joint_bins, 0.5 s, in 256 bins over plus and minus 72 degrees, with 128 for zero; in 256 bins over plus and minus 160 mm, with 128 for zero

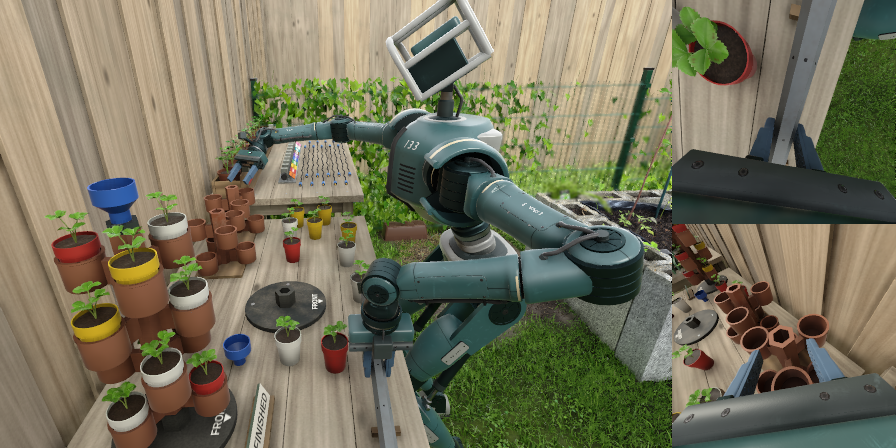R joints 88 54 -97 45 -27 68 -84, 630 -382 196, 43 73 -54, 86 -51 0, 62. L joints 92 108 -111 131 -98 73 -68, 247 407 58, 1 -9 -100, -100 3 -1, 27. Torso joints 298. Base. Camera 341 955 611, -4 -91 -41, -100 5 -2

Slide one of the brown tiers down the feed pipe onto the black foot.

128 128 128 128 128 128 128 143 144 122 146 118 178 148 120 41 129 128 128 128
